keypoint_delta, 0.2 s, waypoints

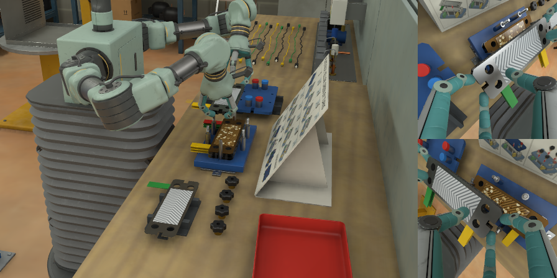R 41 548 1262, 12 86 50, -20 51 -83, 52, tips 0 -43 147, 21 21 147, -21 20 147. L 87 548 1471, -11 85 -51, -18 -52 -84, 51, tips 0 43 146, 21 -20 148, -21 -20 147. Base. Camera 692, 1 46 89, 100 -1 0

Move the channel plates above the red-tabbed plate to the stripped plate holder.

R499501604495505491502490519t500500500i499490500m500492499 L497500601502505509496490482t500500500i500508499m500510499 B500500500
